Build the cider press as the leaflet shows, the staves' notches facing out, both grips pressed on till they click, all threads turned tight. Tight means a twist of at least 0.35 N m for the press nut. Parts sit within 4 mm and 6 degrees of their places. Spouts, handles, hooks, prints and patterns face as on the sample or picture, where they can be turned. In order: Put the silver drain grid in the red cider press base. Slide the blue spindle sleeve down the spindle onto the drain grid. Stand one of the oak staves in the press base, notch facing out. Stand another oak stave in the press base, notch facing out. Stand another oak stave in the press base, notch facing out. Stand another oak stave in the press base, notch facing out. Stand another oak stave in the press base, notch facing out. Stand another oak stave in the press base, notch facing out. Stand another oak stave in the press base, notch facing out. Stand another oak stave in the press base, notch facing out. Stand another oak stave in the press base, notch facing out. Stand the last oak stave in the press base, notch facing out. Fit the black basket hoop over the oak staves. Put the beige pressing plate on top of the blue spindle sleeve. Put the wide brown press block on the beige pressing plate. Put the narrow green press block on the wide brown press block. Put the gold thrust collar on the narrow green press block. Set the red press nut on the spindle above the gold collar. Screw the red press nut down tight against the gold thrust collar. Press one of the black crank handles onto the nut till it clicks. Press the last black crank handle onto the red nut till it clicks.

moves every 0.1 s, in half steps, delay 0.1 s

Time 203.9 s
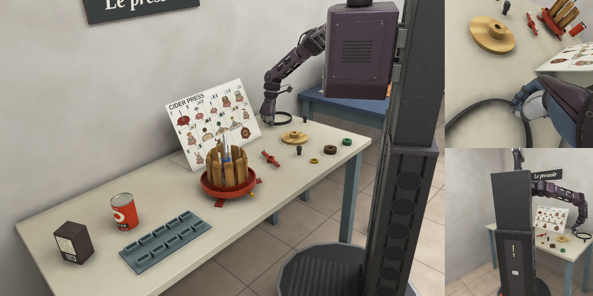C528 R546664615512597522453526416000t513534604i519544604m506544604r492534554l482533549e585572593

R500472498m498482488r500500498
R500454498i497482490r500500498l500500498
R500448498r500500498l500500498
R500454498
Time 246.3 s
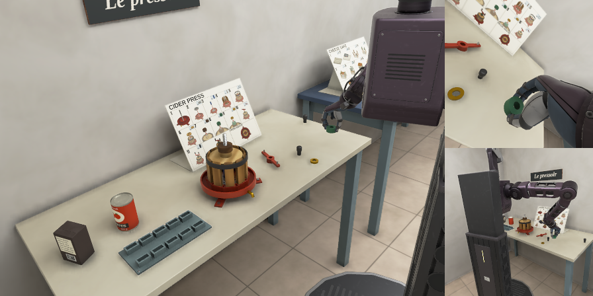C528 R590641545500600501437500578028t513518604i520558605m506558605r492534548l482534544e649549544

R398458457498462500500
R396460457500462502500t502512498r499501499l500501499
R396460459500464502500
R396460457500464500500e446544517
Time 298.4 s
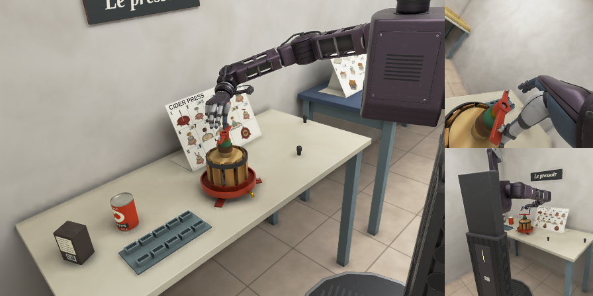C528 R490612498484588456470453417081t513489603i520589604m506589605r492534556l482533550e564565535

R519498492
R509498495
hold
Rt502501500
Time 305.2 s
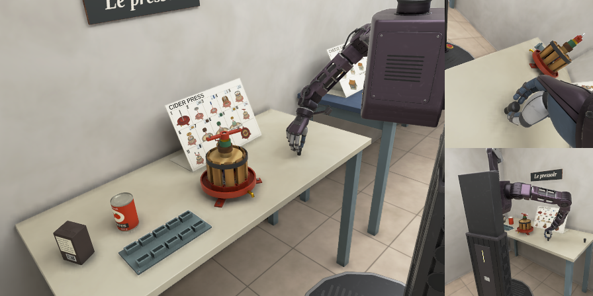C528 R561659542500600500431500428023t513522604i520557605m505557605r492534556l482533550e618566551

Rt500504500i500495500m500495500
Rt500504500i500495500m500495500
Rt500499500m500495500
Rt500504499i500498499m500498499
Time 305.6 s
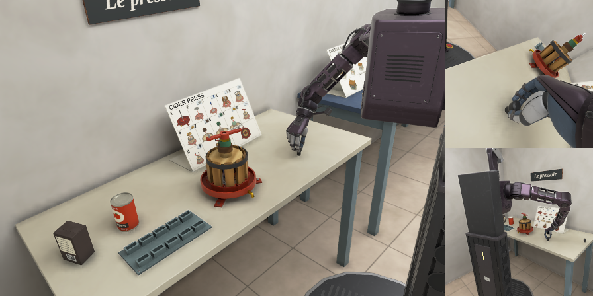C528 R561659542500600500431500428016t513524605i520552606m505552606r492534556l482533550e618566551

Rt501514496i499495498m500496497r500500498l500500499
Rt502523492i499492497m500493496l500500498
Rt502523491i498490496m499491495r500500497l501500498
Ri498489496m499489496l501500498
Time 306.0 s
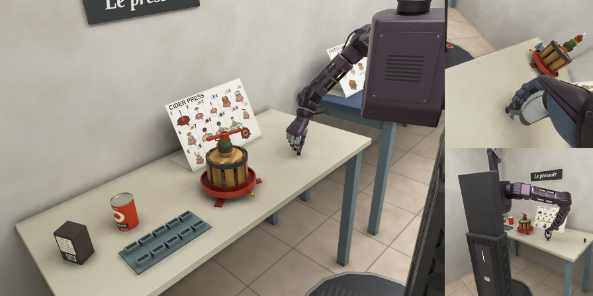C528 R561659542500600500431500428013t513526604i520552605m506552605r492534554l482533549e618566551

Rt502521492r500500498l501501498
R498494496i498488496r500500498l500500498
R495488495r500500498l500500498
R485474492500502500500
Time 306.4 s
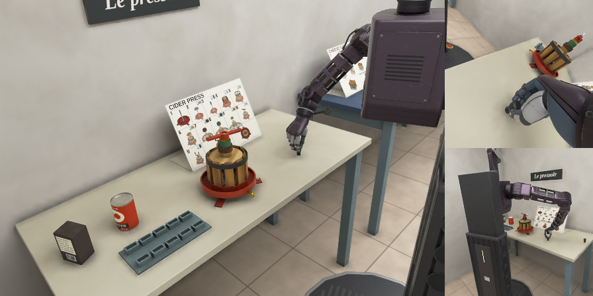C528 R561659541500600500431500428013t513527604i520552605m505551605r492534551l482534546e618566551

R470456486500504500500m500490495r500500498l500500498
R453438476500506498500
R437424468500508498500
R427418463500508500500r499501498l500501499e463450509
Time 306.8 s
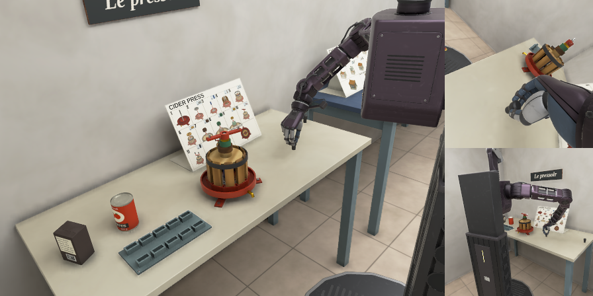C528 R554649538500600500429500430013t513527604i520552605m505551605r492534549l482534544e617561553

R423416461500508500500e459446507
R422416459500510500500e454456504
R422416459500510500500e456458502
R420416460500510500500e451458498
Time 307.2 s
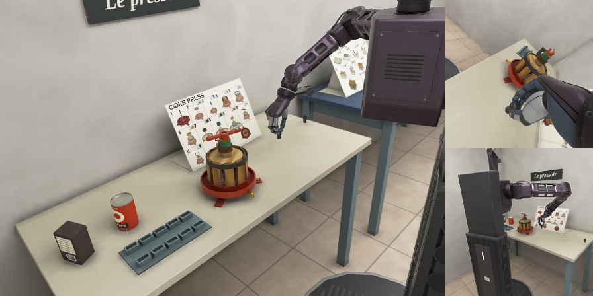C528 R539632531500600500424500435013t513527604i520552605m505551605r491535548l482535543e609551554

R423418461500510500500e447454495
R420416460500510500500e438448490
R422418457500508500500e435442484
R422422454500508500500e433444478
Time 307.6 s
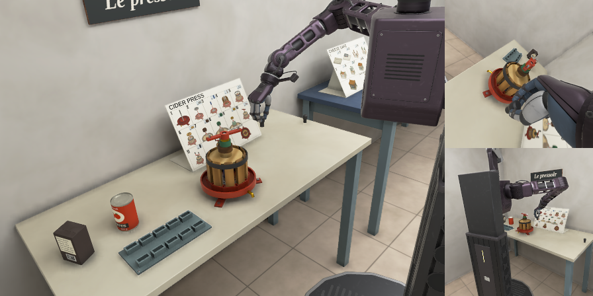C528 R523616523500600500420500440013t513527604i520552605m505551605r491535548l482535543e598542553

R422430445
R423440435498504500500
R422448427500504500500
R421458421500504502500
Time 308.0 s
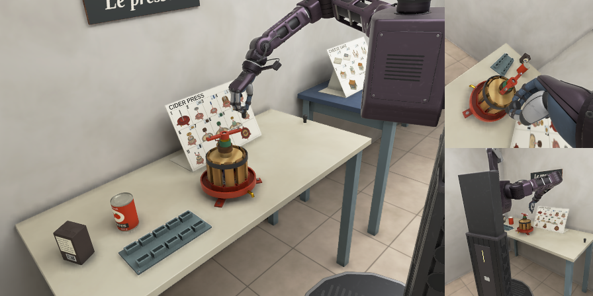C528 R507603512501600500418500442013t513527604i520552605m505551605r491535548l482535543e584531547

R419468422500504502500
R420488425500504502500
R421508433500506500500
R430522444500506500500e426506439
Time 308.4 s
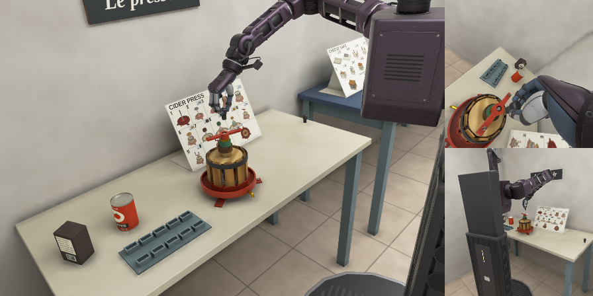C528 R491598497500600500417500445013t513527604i520552605m505551605r491535548l482535543e567526536

R446528458500506502500
R464524474500506502500
R482514486
R495506495
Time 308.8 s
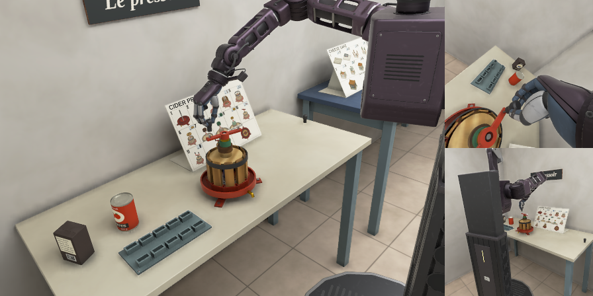C528 R481603489500600500414500448013t513527604i520552605m505551605r491535548l482535543e555528526

hold
R502502498
hold
hold
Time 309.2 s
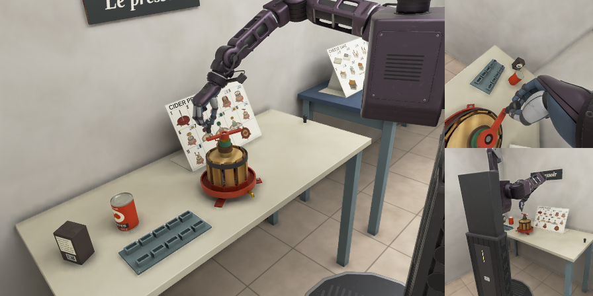C528 R481604489500600500414500448013t513527604i520552605m505551605r491535548l482535543e554529525

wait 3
R500502500
R500508502
R502510502
R502510500
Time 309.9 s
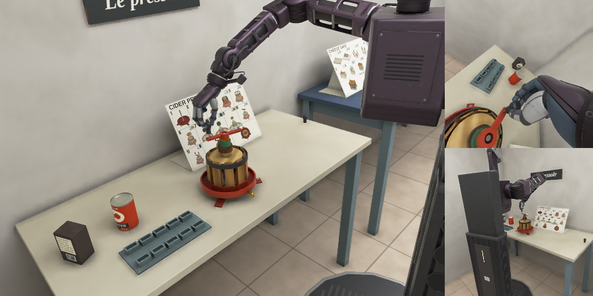C528 R481605490500600500414500448013t513527604i520552605m505551605r491535548l482535543e554529525

R501510496
R499510496
hold
R502502498
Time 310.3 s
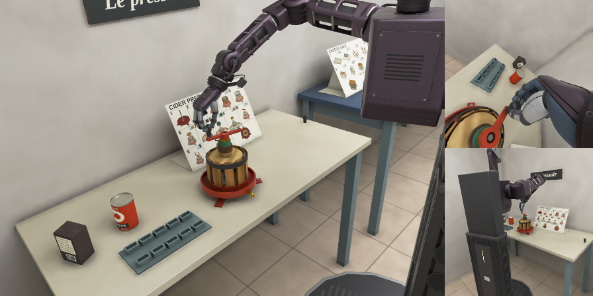C528 R481607490500600500414500448013t513527604i520552605m505551605r491535548l482535543e553531525

hold
hold
hold
R500504498
R500512498
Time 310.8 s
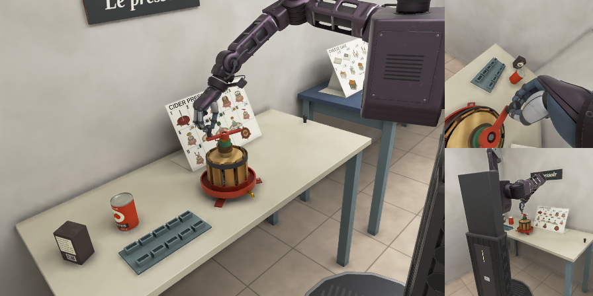C528 R481607490500600500414500448013t513527604i520552605m505551605r491535548l482535543e553531525

R501518496
R502522498
R500528498
R500530498
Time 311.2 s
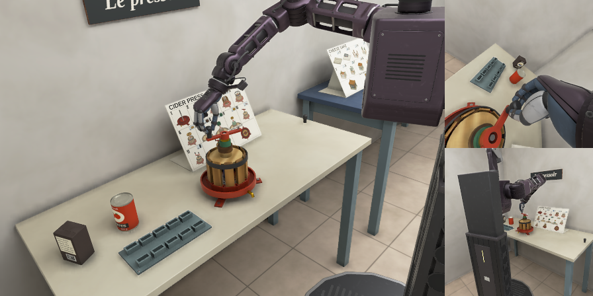C528 R481609490499600500414499448012t513526604i519551605m505550604r491535548l482535543e553532525

R500528498
R500524500
R500512500
R500500500
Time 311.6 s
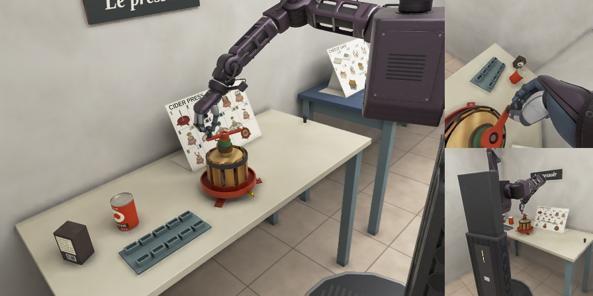C528 R481609489499600500414499448012t513525604i519550605m505550604r491535548l482535543e553533525

R500494498
R500488498
hold
R500490498
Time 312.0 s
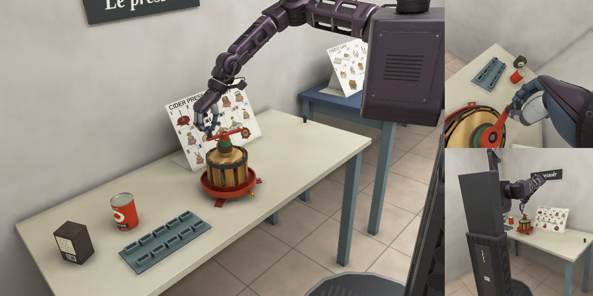C528 R481609490501600500414500448013t513525604i520551605m505550604r491535548l482535543e553532525

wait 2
R500494498t501511497i499495498m500495498
R500496498t500499500i500499500m500499500
R500498498t500498500i500502500m500502500
Rt500496500i500504500m500504500
Rt500494500i500508500m500509500r500500502l500500501
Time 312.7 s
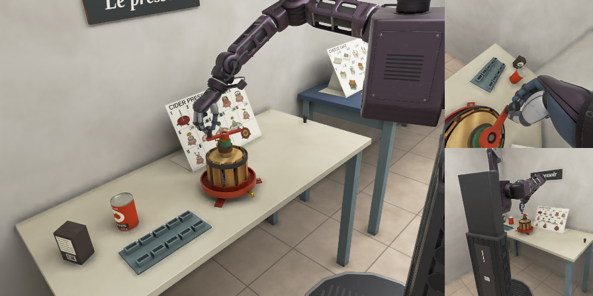C528 R481608490500600500414500448017t513523605i520553605m505551605r491535548l482535543e553531525

Rr500499503l500499503
Rt499497500
Rt499500500r500499505l501498503
Rr500500504l501499503
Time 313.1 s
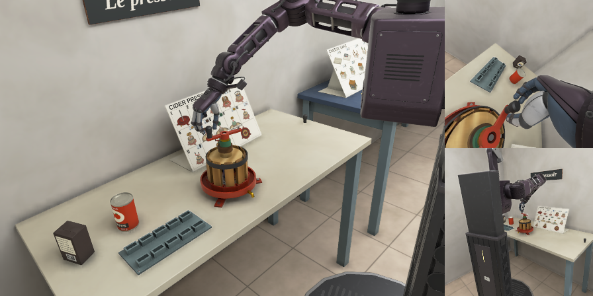C528 R481608490500600500414500448030t513518605i520560605m505560605r491534551l482534546e553532525

Rt500501500l501499502
R502498498
R502492498r500500501l500500501
R502484500r500500501l500500501
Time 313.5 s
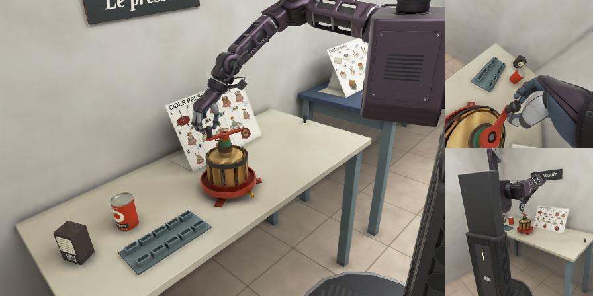C528 R481608490500600500414500448029t512519605i520560605m505560605r491534554l482532548e553532525

R501476510497502504500
R501468524491506509500t500497500i500503500m501503500l500500501
R504466544484510514500
R504468560478512519500
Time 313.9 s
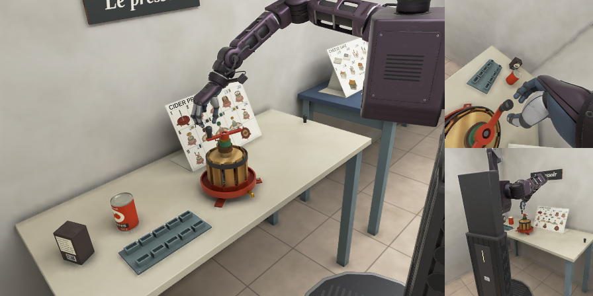C528 R481603493496600496413494451031t512518605i520561606m505561605r491534555l482532550e556530528

R505472570475512523500m500501500
R506476576473514526500
R508478578475514525500
R512480577479516525500
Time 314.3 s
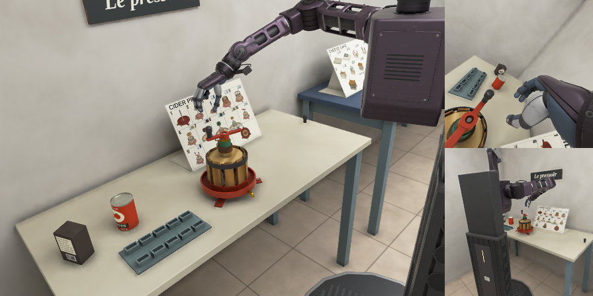C528 R481598507480596479412473462035t512516605i520563606m505563605r491534555l482532550e569539541

R526488575484520520500
R544498573488524516500
R561508571493530509500
R575514569497536504500
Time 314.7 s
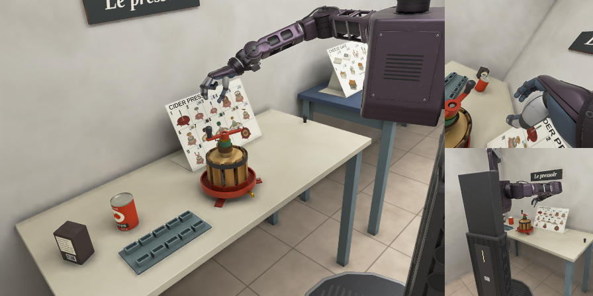C528 R487596523464589474412458479035t512516605i520563606m505563605r491534555l482532550e583548549

R583516570500540502500
R587518570500540500500e568444510
R588520572500540498500e576470509
R588522573500540498500e582494508
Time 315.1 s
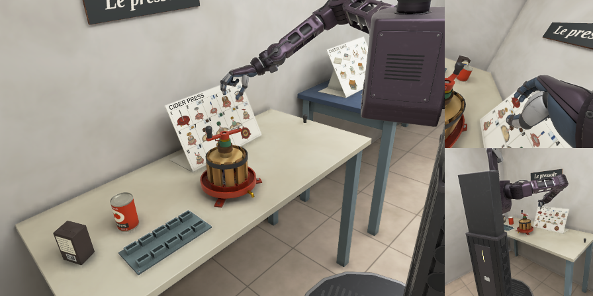C528 R503599538456589484410456504035t512516605i520563606m505563605r491534555l482532550e598538552

R586520572502540500500e579504504
R585520570502540500500e585518501
R583522570500540498500e586528497
R583522570500538498500e588536493
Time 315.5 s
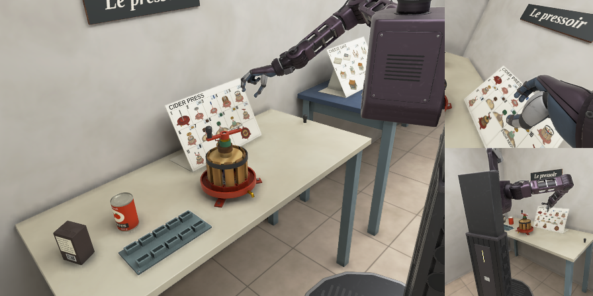C528 R520604554454589497415456528035t512516605i520563606m505563605r491534555l482532550e614539554

R583522570500538498500e585542489
R584520572500540498500e579536486
R580526571499540496500e562532482
R575534567499538492500
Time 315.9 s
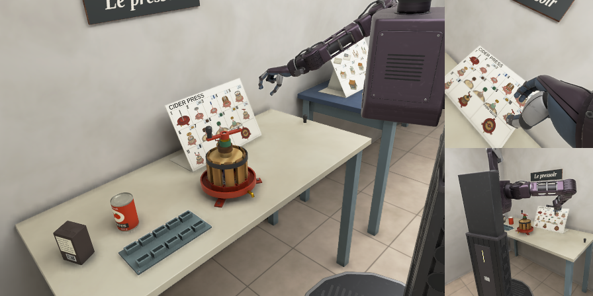C528 R537608569456589508425458551035t512516605i520563606m505563605r491534555l482532550e631546551

R569544564497536488500
R565550564494536485500
R560556563492536483500
R558558561492534481500
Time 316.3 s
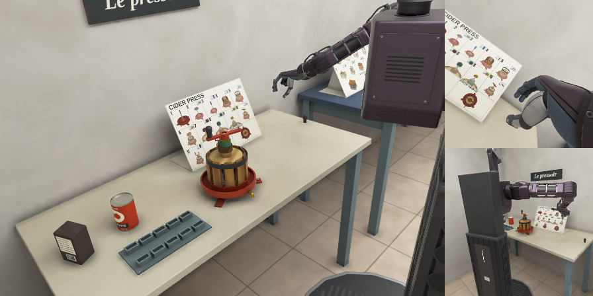C528 R551618583466593515437466570035t512516605i520563606m505563605r491534555l482532550e637550550

R558560561490534481500
R558558561488534483500
R560560561488534483500
R558558561488532483500
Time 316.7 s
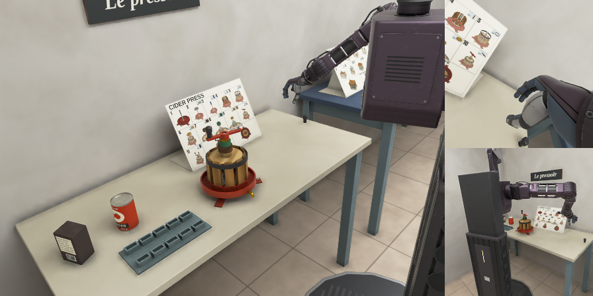C528 R564630596482597514452479585035t512516605i520563606m505563605r491534555l482532550e633550551

R558558563486532484500e466528504
R558558563484532486500e472542502
R560558557484532488500e464542503
R551554552487528490500e452536502
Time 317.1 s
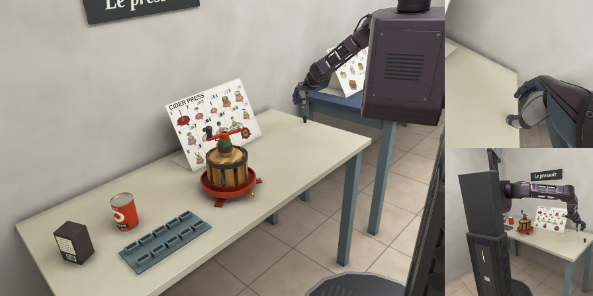C528 R576643609494600506471493595035t512516605i520563606m505563605r491534555l482532550e627555552

R537540540491520491500e456532502
R526530527495514495500e466530498
R514518512e480522499
R504510501e490514499
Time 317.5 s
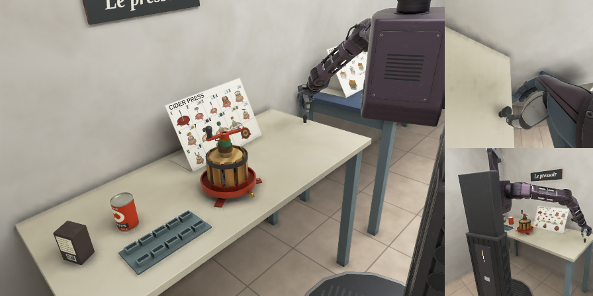C528 R583651616500600500484500599035t512516605i520563606m505563605r491534555l482532550e619562552

R500504498500500500500
hold
hold
hold
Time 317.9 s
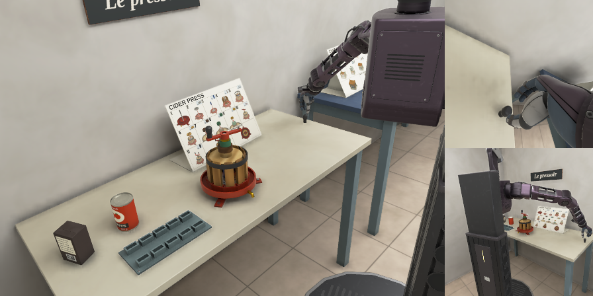C528 R584652616500600500484500599035t512516605i520563606m505563605r491534555l482532550e617563552

hold
hold
R499496496
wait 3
R499506496
R501516496
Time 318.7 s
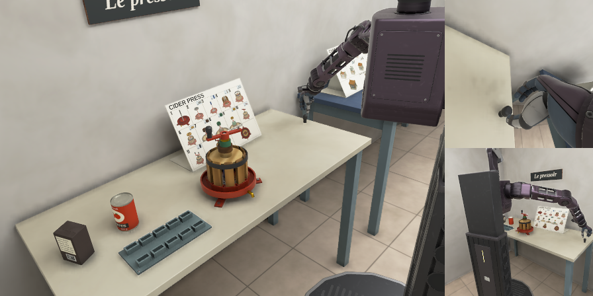C528 R584652616500600500484500599035t512516605i520563606m505563605r491534555l482532550e617563552

R499526496
R501530496t500506500i500494500m500495500
R499526496
R500518498t500506500i500494500
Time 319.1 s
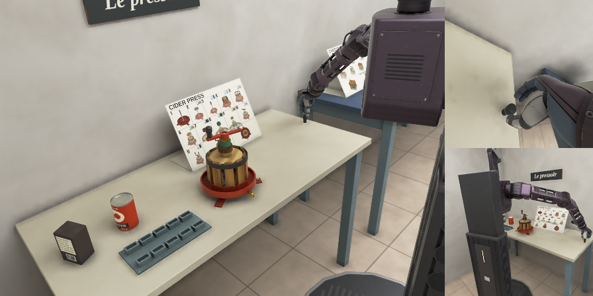C528 R584656616500600500484500599033t512517605i520562606m505562605r491534555l482532550e615567551

Rt500505500i500494500m500495500
Rt500505500i500494500
R501498496i500494500m500495500
Rt500505500i500494500m500495500
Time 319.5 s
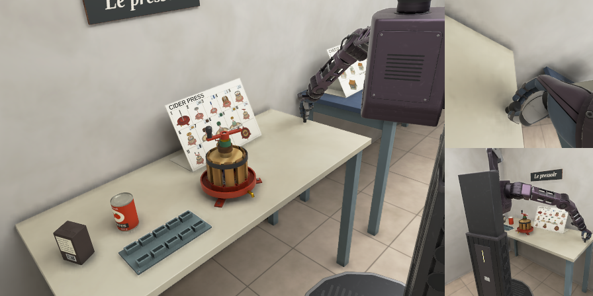C528 R584659616500600500484500599018t513524605i520554606m505556605r491534555l482532550e613569551

Rt500500499i500499499m500495500
Rt500503499i500497499m500499500
Rt501512496i499494498m500497498r500500499l500501499
Rt502520493i498491497m499494496r500500497l501500498
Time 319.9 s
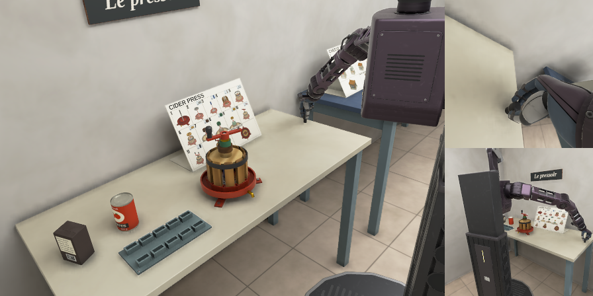C528 R584659616500600500484500599016t512523605i520551605m506552606r491534555l482532550e613569551

Rt502518494
Ri498491497l501500498
Rm500493497r500500498l501500498
R499494496t503517495i499490497r500500498
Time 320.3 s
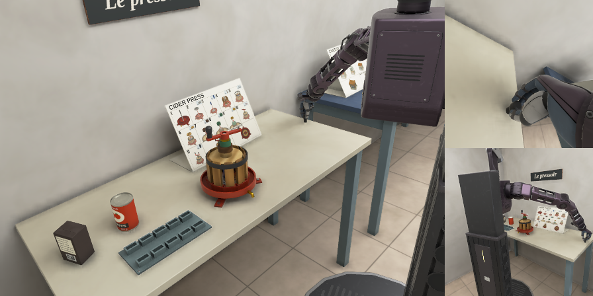C528 R584659616500600500484500599013t512526604i520551605m505552604r492534553l483533548e613569551

R497488492500498500500t503518494r500500498l500500498
R490474485500494500500m500492497r500500498l500500498
R479456474500486500500r500500498
R467438462500478500500
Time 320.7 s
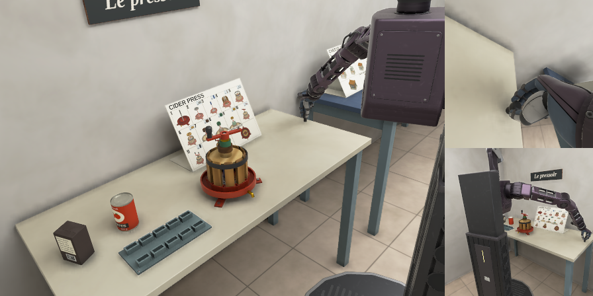C528 R583657615500600500482500598013t512526604i521551606m505552605r492533550l482533546e615567551

R455428449500470500500t503518494i497490496r500501498l500501499
R448420442500466500500t503520492i497489495m499491496l500501499
R446418438500464500500t503522492i497488495m499490496
R446420436500464500500r500501499l500501499
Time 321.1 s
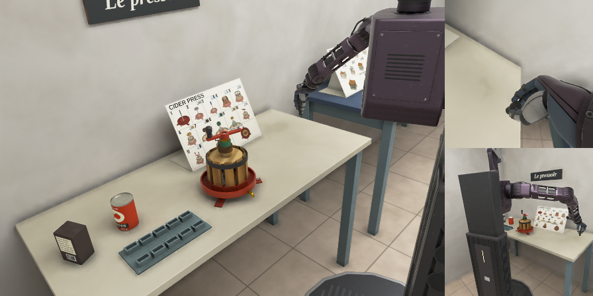C528 R575643606500600500464500593013t512526604i520550605m505552605r492534548l482534544e625557552

R446420436500462500500
R446424436498462500500t504522492r500501499
R443430433498462500500
R442442425498464500500
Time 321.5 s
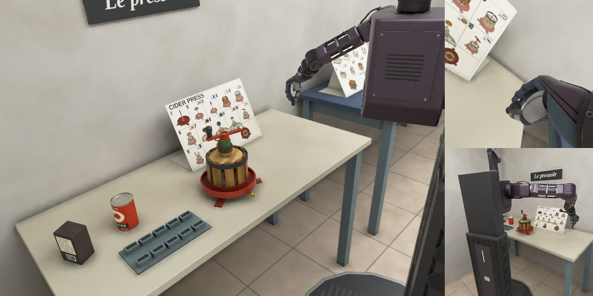C528 R564627594500600500442500581012t512527604i520551605m504552605r492535547l482534543e632552551

R441454417500464500500e496486502
R440464409500464500500e489488505
R442470407500464500500e481490506
R442474405498464500500e475494507
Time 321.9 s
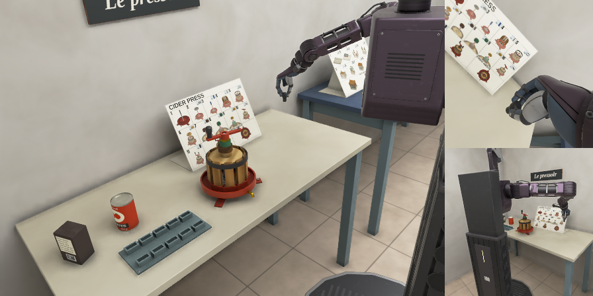C528 R553618578500600500423500564012t512527604i520551605m504552605r492535547l482534543e632549551

R442474405498464500500e467492508
R440474405498466500500e461492511
R440474405500464500500e455492510
R441474403500464500500e448486507
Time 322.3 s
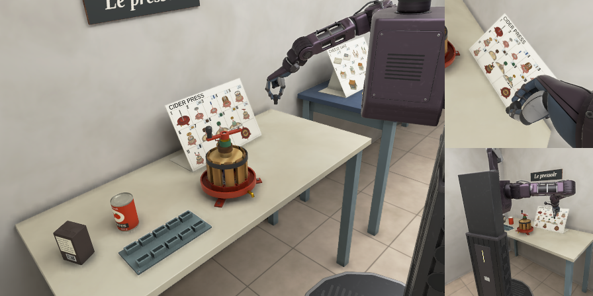C528 R541612559500600500410500543012t512527604i520551605m504552605r492535547l482534543e626547553

R441474403500464500500
R442474405500466500500
R442474405498464500500
R441472403498464500500
